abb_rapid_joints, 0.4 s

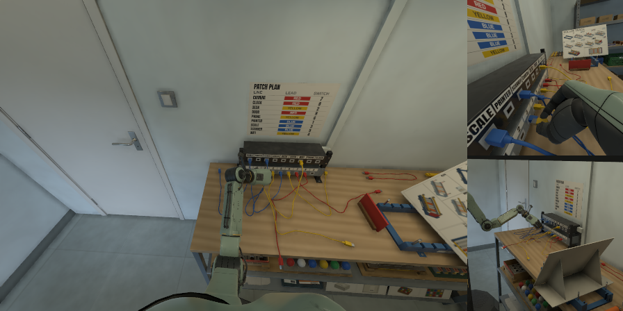R joints 47 22 94 -41 -79 103, 438 -585 106, 42 -53 -74, -78 -63 1, 1, tips 20 42 148, 22 70 150, 8 54 76, -14 52 67. Torso joints 644. Base. Head -43 41. Camera 92 -57 782, 55 -51 -66, -68 -74 0
MoveAbsJ [47.1,22.1,94.0,-40.8,-79.0,102.7], vmax, fine, tool0;
g_MoveTo 0.8;
Set_thumb [20.5,41.9,148.5];
Set_index [22.3,69.8,150.2];
Set_middle [7.9,53.7,75.6];
Set_ring [-13.7,52.1,67.1];
Set_torso [643.7];
Set_base [0.0,0.0,0.0];
Set_head [-42.6,41.4];

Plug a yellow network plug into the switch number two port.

MoveAbsJ [47.5,21.7,89.6,-40.7,-74.7,105.8], vmax, fine, tool0;
g_MoveTo 0.0;
Set_thumb [22.0,69.0,137.4];
Set_index [26.3,42.9,138.2];
Set_middle [7.9,54.7,74.6];
Set_ring [-13.7,52.2,67.1];
Set_head [-42.5,41.4];
